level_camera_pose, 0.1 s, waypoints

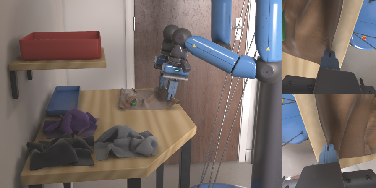R 89 367 1462, -17 99 -2, -98 -17 -12, 2. L 110 367 1298, -17 98 -2, 98 18 12, 2. Base. Camera 402, 0 27 96, 100 0 0
R522592616483599498402483488002 L527592574483598498598518512002 B500500500

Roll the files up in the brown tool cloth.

R522588616472596496405472488003 L526587575471596497595529512003 B500501500
